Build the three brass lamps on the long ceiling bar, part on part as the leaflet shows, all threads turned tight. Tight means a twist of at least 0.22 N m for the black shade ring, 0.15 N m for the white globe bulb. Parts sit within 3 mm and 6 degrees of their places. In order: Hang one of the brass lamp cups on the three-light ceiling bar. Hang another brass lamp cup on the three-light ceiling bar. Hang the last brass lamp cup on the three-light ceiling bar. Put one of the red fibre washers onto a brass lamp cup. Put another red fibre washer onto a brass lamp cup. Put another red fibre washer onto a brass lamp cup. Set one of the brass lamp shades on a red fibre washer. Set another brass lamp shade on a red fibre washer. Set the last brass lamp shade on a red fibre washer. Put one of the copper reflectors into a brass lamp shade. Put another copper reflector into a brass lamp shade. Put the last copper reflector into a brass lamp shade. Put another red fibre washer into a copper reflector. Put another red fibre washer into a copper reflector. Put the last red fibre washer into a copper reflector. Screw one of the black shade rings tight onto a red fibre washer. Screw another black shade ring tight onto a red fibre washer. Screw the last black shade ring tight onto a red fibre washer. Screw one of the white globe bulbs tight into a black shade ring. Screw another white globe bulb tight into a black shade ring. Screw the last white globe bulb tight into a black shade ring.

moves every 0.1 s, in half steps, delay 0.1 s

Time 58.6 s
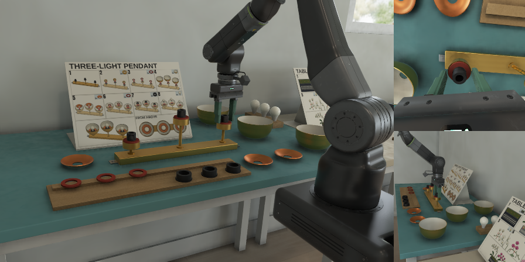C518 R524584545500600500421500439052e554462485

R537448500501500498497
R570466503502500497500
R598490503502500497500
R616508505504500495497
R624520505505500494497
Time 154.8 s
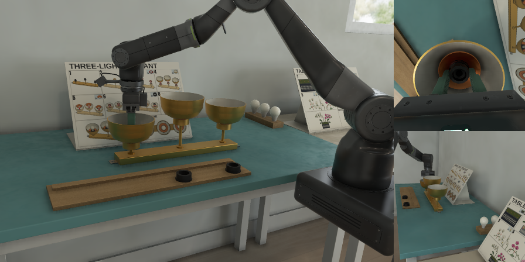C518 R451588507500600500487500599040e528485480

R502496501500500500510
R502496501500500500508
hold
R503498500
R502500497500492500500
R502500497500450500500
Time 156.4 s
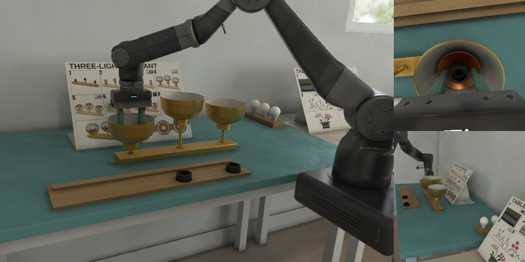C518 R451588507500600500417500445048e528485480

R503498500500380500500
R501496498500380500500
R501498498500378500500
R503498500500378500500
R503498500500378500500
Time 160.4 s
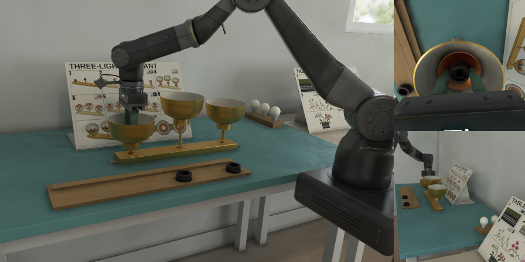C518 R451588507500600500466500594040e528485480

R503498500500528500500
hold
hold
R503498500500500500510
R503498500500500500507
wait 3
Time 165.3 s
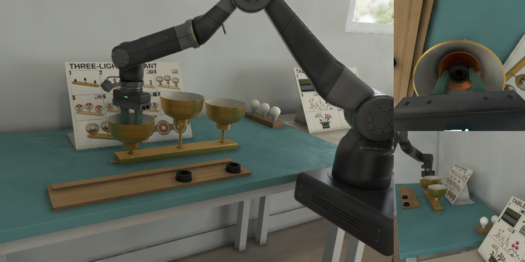C518 R451588507500600500425500566040e528485480

R503498500500570500500
R503496500500550500500
R503496500500536500500
R503496500500524500500
R500496500500516500500
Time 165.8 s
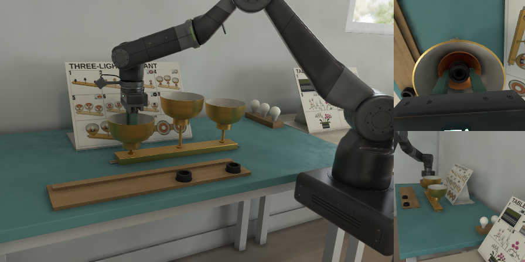C518 R451588507500600500466500594040e528485480

hold
hold
R500498500500504503510
R500498500500504503508
hold
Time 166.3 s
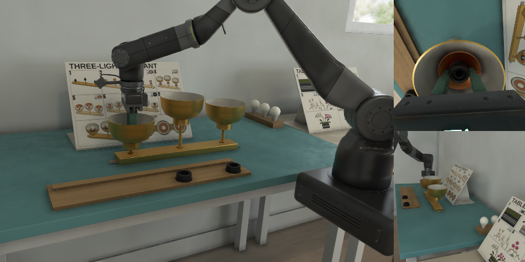C518 R451588507500600500470500595040e528485480

hold
hold
R503498500
R503494500
R503478500
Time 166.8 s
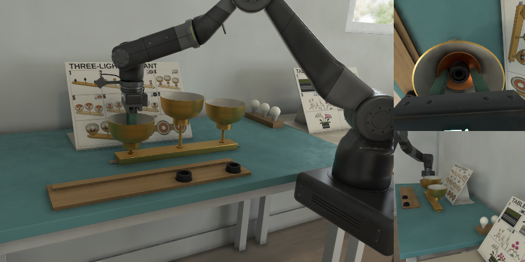C518 R451588507500600500471500596048e528485480

R503460500
R504438498500498500500
R506428495500494500503
R513436490500478500500
R522452481500460500500
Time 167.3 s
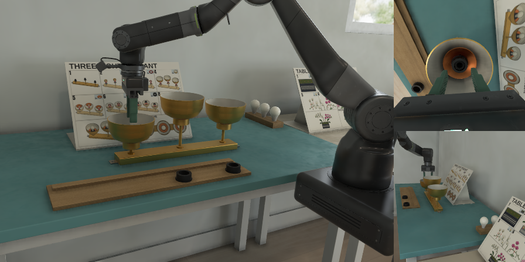C518 R452575506499600500468500595049e532480480

R533472472500438500500
R542488464500422500500
R546498459500412500500
R547498458500410500500
R548498459500410500500
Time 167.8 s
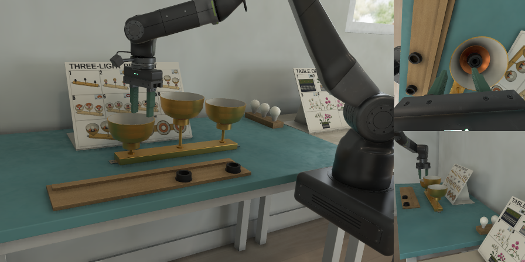C518 R461571498500600500417500556051e541472476

R548498459500410500500
R547504460501410498500
R546512459501410498500
R544528461500412500500
R545542464498416499500
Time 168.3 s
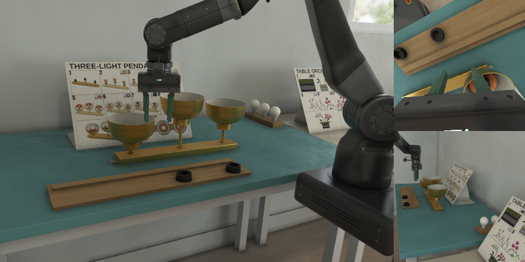C518 R472572489500600501401500484051e550465471

R544552465498418499500
R542554464500418500500
R542552464500418500500
R542552464500420500500
R541550466500424500500
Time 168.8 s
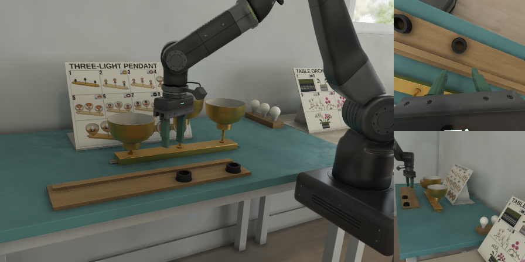C518 R485586478500600500446500416051e551464466

R538546469500430500500
R530536477500446500500
R519524484500464500500
R510510493500482500500
R504502498500494500500
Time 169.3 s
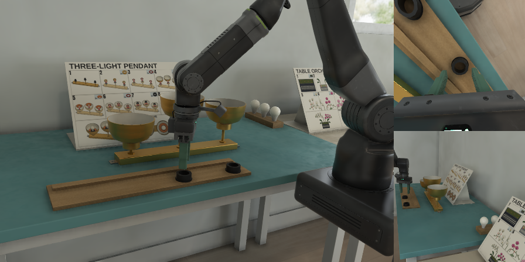C518 R492596472500600500493500400051e549465462

hold
hold
R502508501
R502520501
R500530500
R500532500
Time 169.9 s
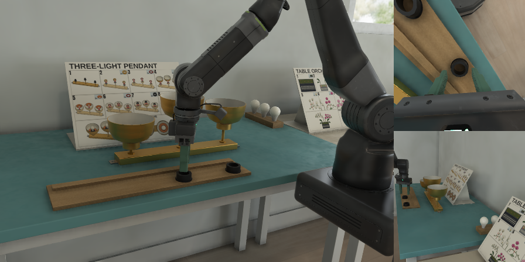C518 R492598472500600500494500400051e548466462

R502526501
R502518501500500500495
hold
R503502500
hold
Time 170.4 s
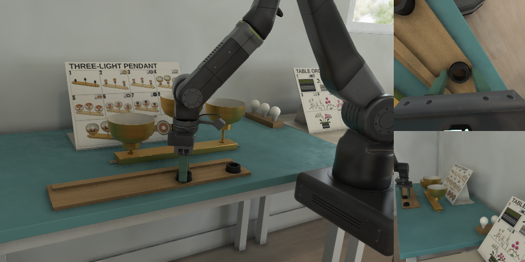C518 R492605472500600500494500400051e544470461

hold
R500498500499500502495
hold
R502498501500500500495
hold
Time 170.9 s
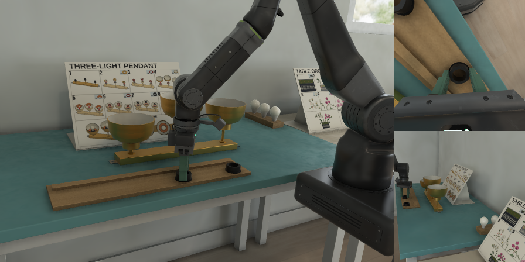C518 R492605472500600500494500400042e544470461

hold
R502496501
R500478503500496500500
R501456508500490500500
R501432518500474500500
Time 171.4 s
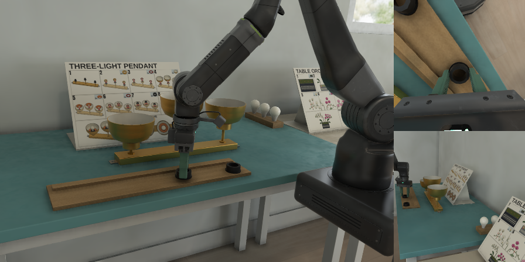C518 R492603472500600500495500400041e545469462

R499418532500456500500
R498410543500442500500
R498410549500434500500
R499412552500430500500
R499412552500428500500
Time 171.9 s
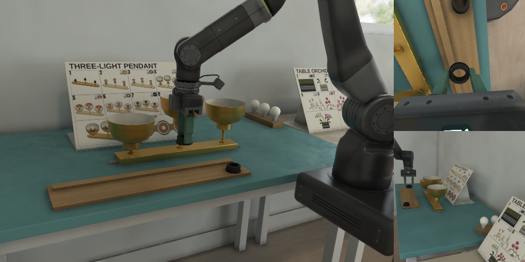C518 R491580482500600500542500409041e558460467

R499412552501428498500
R499414552501428498500
R498422553500424500500
R497434558500420500500
R496458562502414501500
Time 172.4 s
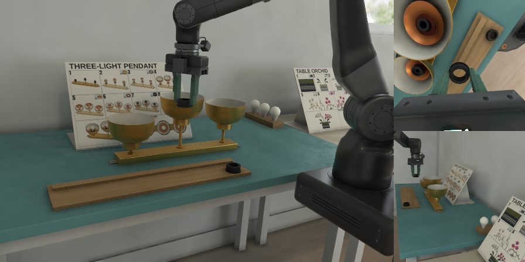C518 R490558496500600499590500456041e568455473

R496480565502410501500
R498494566500408500500
R497498568500406500500
R497500568500406500500
R498502566502408501500
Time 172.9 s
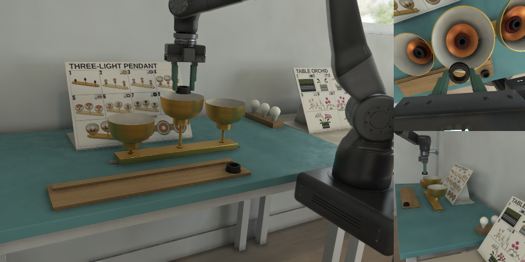C518 R488554514500600500593500537041e566456479

R500508557502418501500
R500520547500432500500
R500540530500456500500
R501556516502478501500
R502554504502492501500
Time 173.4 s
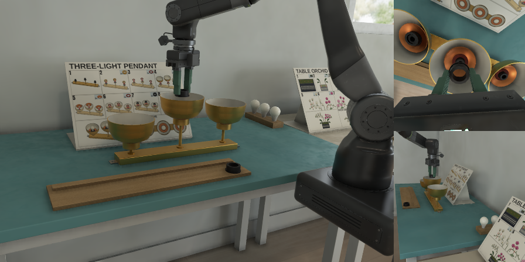C518 R487560526500600500556500583041e560460485

R503542500
R503522500
hold
hold
hold
R504502498
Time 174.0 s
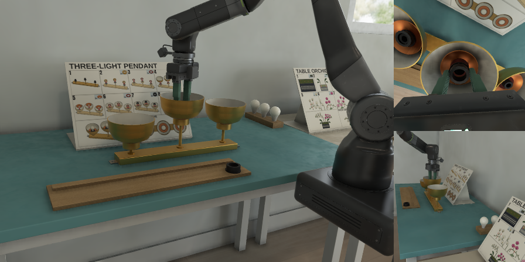C518 R487568526500600500555500584041e557462487

R504506498499498502500
R503510500
R503512500
R503514500
R503512500500508500500
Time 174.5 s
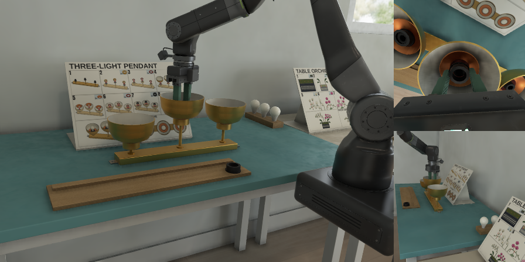C518 R487571526499600500554501584041e556463487

R503506500500550500500
R503500500500594500500
R503500500500616500500
R503500500500620500500
R503500500500622500500
